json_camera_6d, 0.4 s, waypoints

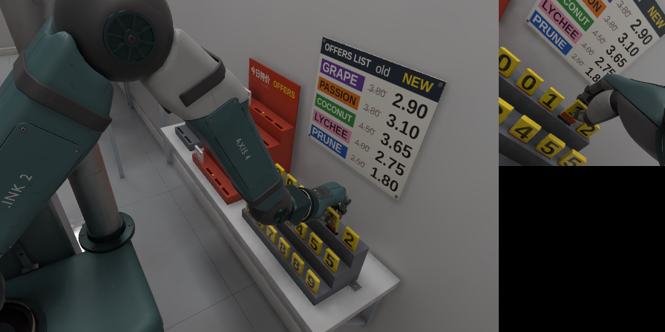R 185 111 725, 34 60 72, 79 -60 14, 4, tips 15 38 124, 24 57 125, 6 56 125. Base. Camera 688, 2 -80 -60
{"arm": {"position": [0.185, 0.111, 0.725], "rotation": [-0.518, -0.523, 0.677, 0.786, -0.603, 0.137], "gripper": 0.004, "thumb": [0.015, 0.038, 0.124], "index": [0.024, 0.057, 0.125], "middle": [0.006, 0.056, 0.125]}, "base": [0.000, 0.000, 0.000]}

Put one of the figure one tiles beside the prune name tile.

{"arm": {"position": [0.146, 0.063, 0.721], "rotation": [-0.533, -0.588, 0.608, 0.780, -0.620, 0.085], "gripper": 0.000, "thumb": [0.016, 0.049, 0.121], "index": [0.023, 0.053, 0.123], "middle": [0.006, 0.052, 0.123]}, "base": [0.000, 0.000, 0.000]}
